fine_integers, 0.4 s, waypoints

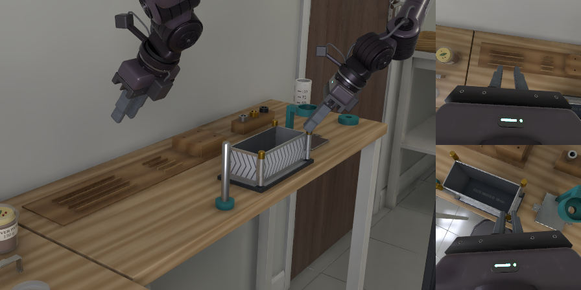R 285 -107 92, 51 27 -82, 47 -88 0, 13. L 444 307 184, 57 3 -82, 5 -100 0, 24. Base. Camera -309 1037 503, 56 -75 -34, -80 -60 2
28488,-10662,9177,-27783,-6944,-8768,1254,44410,30663,18378,-29791,-657,-9363,2427,0,0,0

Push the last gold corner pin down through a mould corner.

28452,-10653,8994,-27869,-6989,-8687,2554,44423,30660,18368,-29796,-661,-9362,2427,-7,5,-1
